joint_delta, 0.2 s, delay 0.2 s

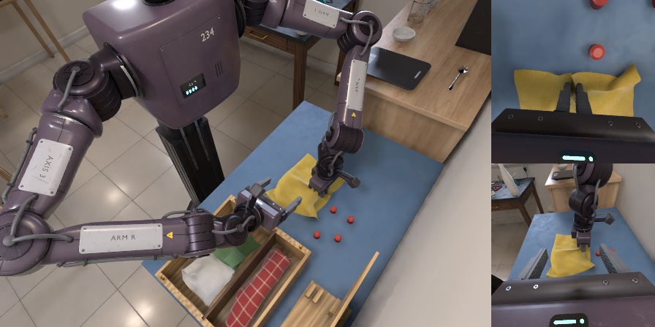R joints 75 56 -110 113 -15 25 51, 380 0 224, -9 90 -42, 99 10 0, 89. L joints 64 41 -104 95 -60 -22 -40, 398 181 14, 1 0 -100, 0 -100 0, 8. Torso joints 821. Base. Camera 651 -292 901, -48 34 -80, 69 72 -10

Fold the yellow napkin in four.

R500500500501500500500500 L500502501501497505500505 B500500500
